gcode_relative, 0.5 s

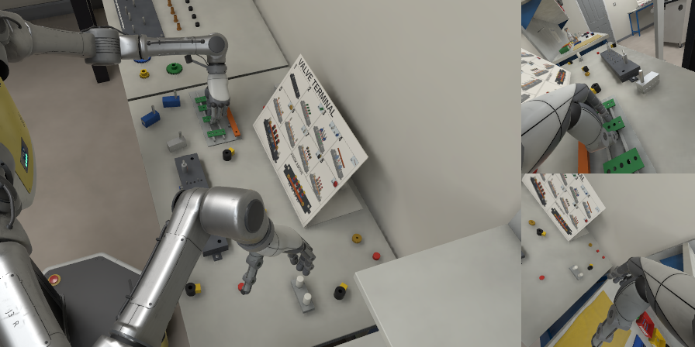R 538 -433 370, -17 -26 -95, 95 20 -23, 104, tips 9 -10 133, 25 112 135, 6 113 135, -11 113 131. L 606 303 27, -21 -3 -98, 0 100 -3, 9, tips 16 -32 134, 17 -67 135, 7 -47 76, -11 -44 67. Base. Camera 371 -798 1221, 21 56 -80, 94 -33 2

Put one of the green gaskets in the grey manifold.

T2 G91 G1 X-0.3 Y0.1 Z3.3 A0.0 B0.0 C0.0 S0.0
T2 M100 (thumb) -0.7 6.5 1.9
T2 M100 (index) -1.2 -5.5 2.3
T2 M100 (middle) 0.1 -0.2 -4.9
T2 M100 (ring) 0.0 -1.6 -4.9
